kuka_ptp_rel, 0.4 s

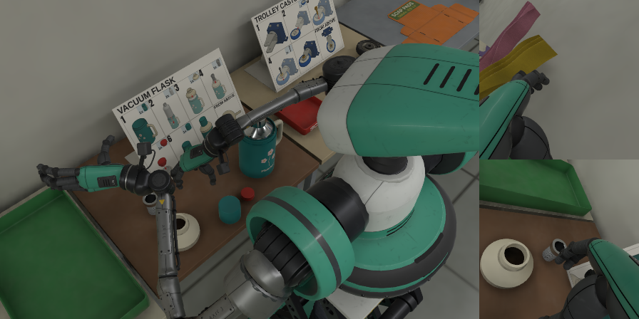R joints 76 14 -92 94 -126 55 -143, 431 145 169, -1 -1 -100, 62 78 -1, 76, tips 15 1 124, 24 92 125, 6 92 125, -10 41 66, -21 39 59. L joints 9 48 -12 123 -35 -71 153, 541 381 401, 100 1 -2, 1 -99 -14, 96, tips 15 36 106, 21 -130 107, 4 -130 108, -13 -131 105, -30 -123 86. Torso joints 355. Base. Camera -174 486 1130, 48 -40 -78, -65 -76 -2

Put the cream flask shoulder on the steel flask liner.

R: PTP_REL {A1 -4.33, A2 -13.77, A3 -3.59, A4 -17.36, A5 1.10, A6 -7.22, A7 -7.54}
